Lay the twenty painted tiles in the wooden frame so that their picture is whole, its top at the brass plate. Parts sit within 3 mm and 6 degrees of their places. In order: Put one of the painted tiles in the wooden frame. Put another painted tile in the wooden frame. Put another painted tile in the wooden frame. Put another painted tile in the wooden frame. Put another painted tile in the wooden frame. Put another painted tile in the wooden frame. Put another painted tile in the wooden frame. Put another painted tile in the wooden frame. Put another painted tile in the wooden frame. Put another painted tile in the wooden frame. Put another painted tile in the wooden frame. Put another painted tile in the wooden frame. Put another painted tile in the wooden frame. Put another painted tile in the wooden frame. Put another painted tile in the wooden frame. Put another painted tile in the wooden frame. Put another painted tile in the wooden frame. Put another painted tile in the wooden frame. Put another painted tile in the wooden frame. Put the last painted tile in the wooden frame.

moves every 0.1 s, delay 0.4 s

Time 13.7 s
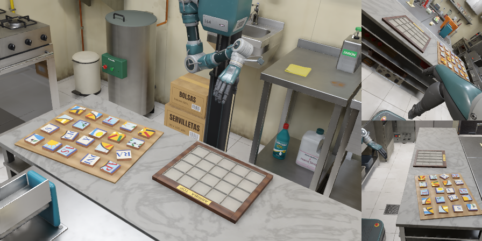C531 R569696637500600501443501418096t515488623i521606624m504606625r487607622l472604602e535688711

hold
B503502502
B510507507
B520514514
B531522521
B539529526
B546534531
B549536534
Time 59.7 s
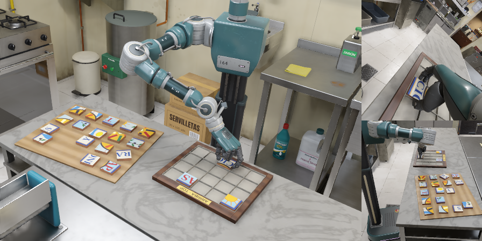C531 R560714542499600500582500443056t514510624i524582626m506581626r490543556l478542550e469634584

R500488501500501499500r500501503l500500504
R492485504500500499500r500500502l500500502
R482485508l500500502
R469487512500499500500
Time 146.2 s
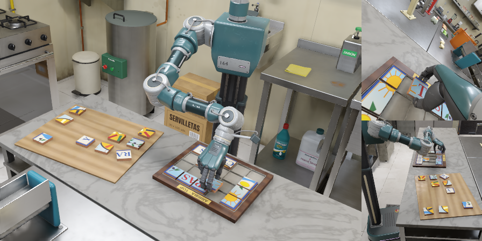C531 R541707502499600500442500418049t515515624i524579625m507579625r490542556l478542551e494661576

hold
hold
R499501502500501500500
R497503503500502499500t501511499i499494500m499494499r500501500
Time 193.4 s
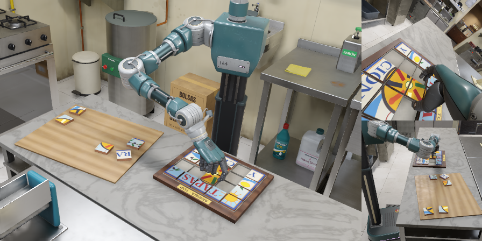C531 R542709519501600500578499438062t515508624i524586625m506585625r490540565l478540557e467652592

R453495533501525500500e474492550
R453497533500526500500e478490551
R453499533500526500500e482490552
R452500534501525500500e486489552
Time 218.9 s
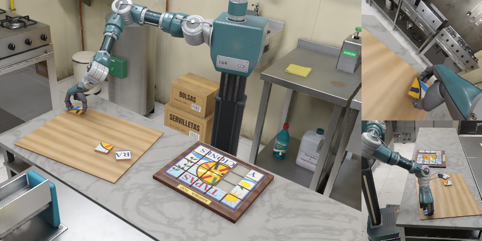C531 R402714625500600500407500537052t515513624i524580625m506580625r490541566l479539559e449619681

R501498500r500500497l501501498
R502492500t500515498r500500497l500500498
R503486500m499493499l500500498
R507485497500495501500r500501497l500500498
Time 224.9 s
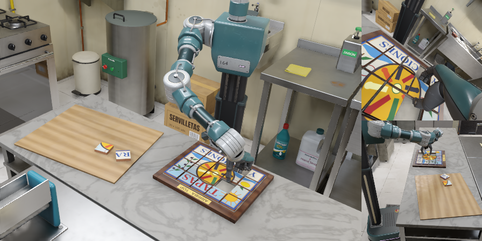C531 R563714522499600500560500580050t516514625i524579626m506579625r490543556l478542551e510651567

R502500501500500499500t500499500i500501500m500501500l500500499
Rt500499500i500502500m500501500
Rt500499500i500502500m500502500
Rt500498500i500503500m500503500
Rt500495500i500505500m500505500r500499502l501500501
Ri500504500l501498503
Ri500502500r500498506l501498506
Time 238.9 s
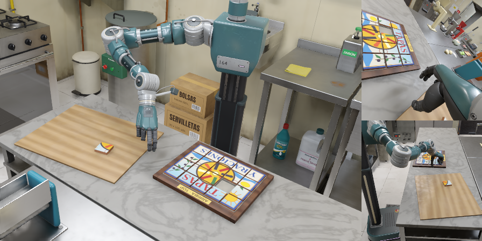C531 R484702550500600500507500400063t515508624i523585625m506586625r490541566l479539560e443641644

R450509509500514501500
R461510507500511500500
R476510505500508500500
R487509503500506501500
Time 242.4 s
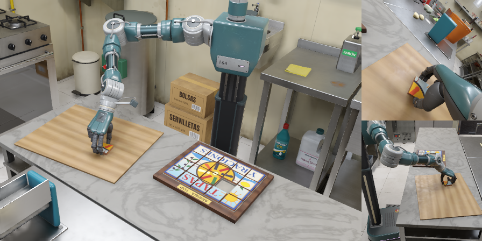C531 R442715557500600500465500406050t515515624i524580625m507580625r490541563l478540558e443636657

R503486500
R509482498500497500500r500501497l500501498
R518481494500493500500
R530484488500489500500
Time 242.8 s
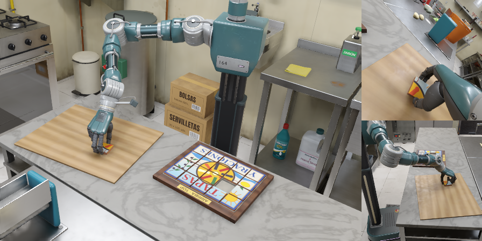C531 R442715557500600500465500406049t515515624i523579625m507579625r490540561l479540555e443636657

R541486483500486500500r499501498l500501498
R551489480500484500500
R558490478500482500500
R561492477500481500500
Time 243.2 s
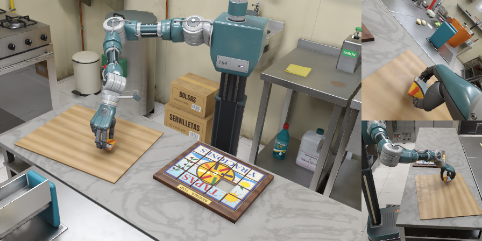C531 R447708555500600500471500404049t515515624i523579625m506579625r490541558l479541553e443635658

R561494476500481500500e503510462
R560496476500481500500e505509459
R560497476500481500500e508511458
R561499477500481500500e512513456
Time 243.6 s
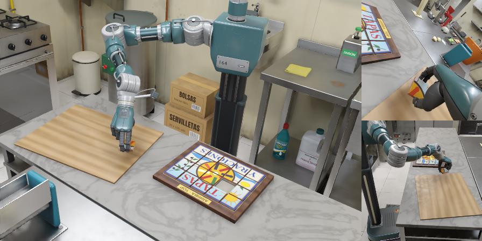C531 R469703546500600500496500400049t515515624i523579625m506579625r490542556l478542551e443638649

R561499477499481500500e515511455
R560500477499481500500e519509453
R560501477500481500500
R560502477500481500500
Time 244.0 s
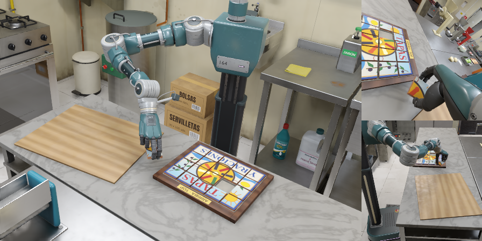C531 R491702536500600500521500402049t515515624i523579625m506579625r490542556l478542551e445643631

R561503477500482500500
R560505477499482500500t500515498m500493498r500501500
R558506478499482500500e538505457
R550508481500484500500
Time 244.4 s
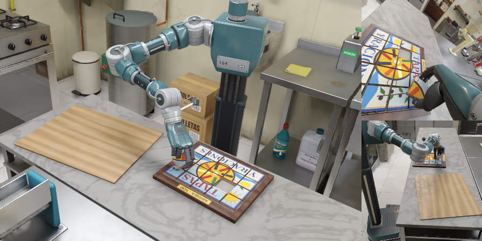C531 R520703524500600500551500414049t515515624i523579625m506579625r490542556l478542551e453648610

R540508485500487500500
R526510491499491499500
R515509495499494499500
R507506498
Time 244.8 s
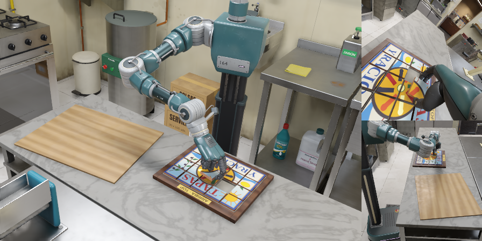C531 R544705514499600500572501430049t515515624i523579625m506579625r490543556l478542551e468651590

hold
hold
hold
R501502502
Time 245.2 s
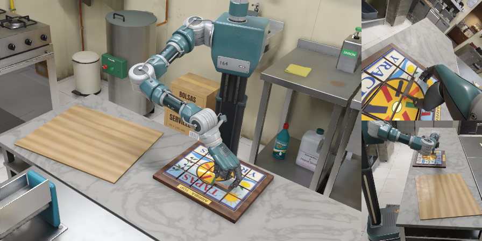C531 R554709510500600500580500440049t515515624i523579625m506579625r490543556l478542551e478654582

R501505503500501501500
R501506503
R501504502
R501502501
hold
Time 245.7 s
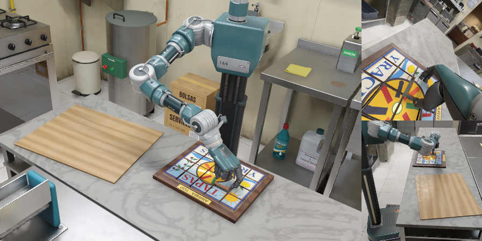C531 R554710510500600500580500440049t515515624i523579625m506579625r490543556l478542551e479654582

hold
hold
Rt500508499i500496499m500496499
R501500500t499500500i500499500m500499500
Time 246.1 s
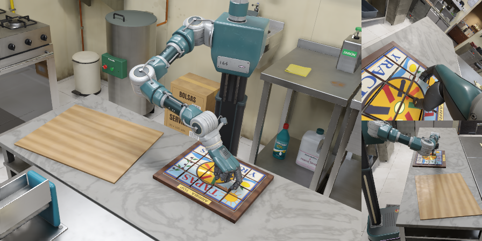C531 R554712510500600500579500439049t515515624i523579625m506579625r490543556l478542551e479655582

Rt500499500i500501500m500501500
Rt500499500i500502500m500502500
Rt500499500i500503500m500503500
Rt500498500i500503500m500503500
R502499501t501495500i500505500m500504500r500500503l501498502
Rt501496500r500499504l501497503
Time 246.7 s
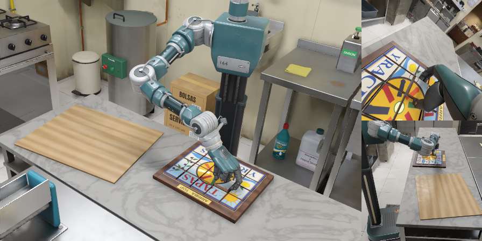C531 R554712510500600500579500439052t514513624i524579625m506580625r490543556l478542551e479655582

Ri500502500r500498507l500498505
hold
R501499501t500497500i500502500m500503500r500501503l500500502
R501494501500500499500t500492500i500508500m500508500r500500502l501500502
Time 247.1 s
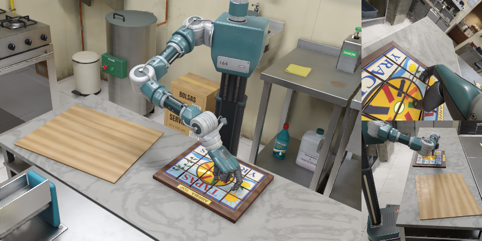C531 R554712510500600500579500439058t514511624i524584625m506584625r490543557l478541551e479655582

R501487501500501499500t500489500i500511500m500511500r500500502
R500480501500503500500l501500502
R499475501500506500500
R494466501500510500500r500499501l500500502e490480500
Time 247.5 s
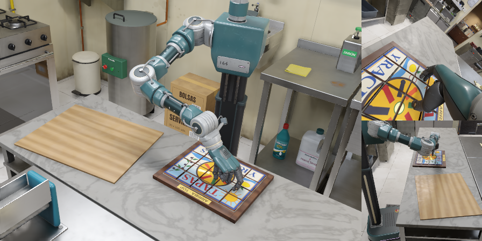C531 R554712510500600500580500439063t515508624i524586625m506586625r490541563l478539556e479655582

R489459503500513500500l500500501
R482452505500515500500
R475450507500516500500
R468452507500517501500
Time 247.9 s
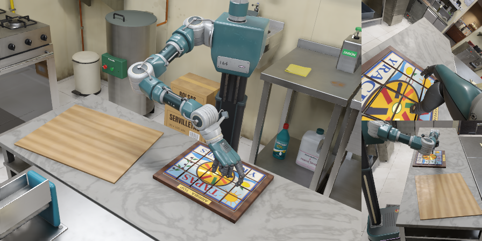C531 R554704510501600500577499436085t515497624i524597625m506596625r490541565l479539559e477652582

R464457508501517501500
R465466507501514500500e480481518
R470475507500511500500e483485517
R478485505500508500500e488490513
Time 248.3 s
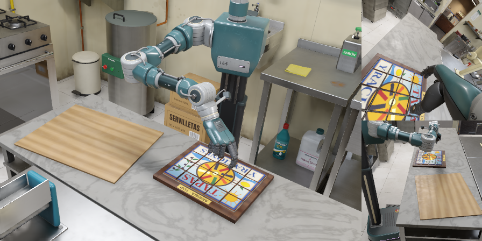C531 R546685512501600499561499421085t515497624i524597625m506597625r490540566l479539560e469642586

R486492504501505500500
R493497502
R499499501500501501500
hold
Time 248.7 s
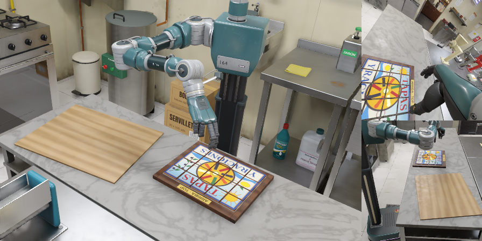C531 R531670515501600499543499410085t515497624i524597625m506597625r490540566l479539560e461633593

hold
hold
hold
hold
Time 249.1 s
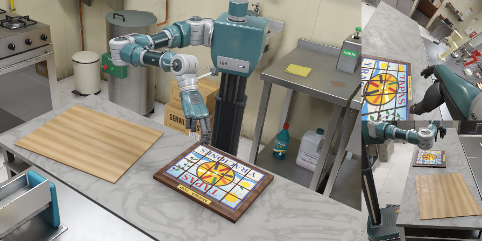C531 R526668516501600500538500408085t515497624i524597625m506597625r490540566l479539560e459632595

hold
hold
hold
hold
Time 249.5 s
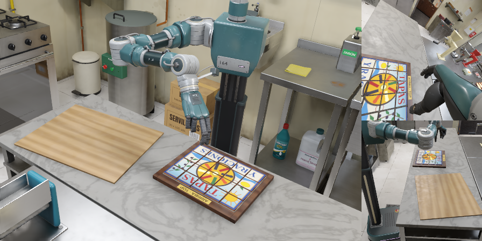C531 R527668516500600500538500408085t515497624i524597625m506597625r490540566l479539560e459632595

hold
hold
hold
hold
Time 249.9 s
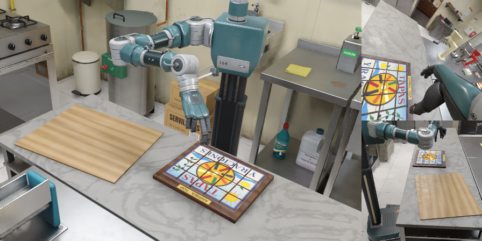C531 R527668516500600500538500408085t515497624i524597625m506597625r490540566l479539560e459632595

done
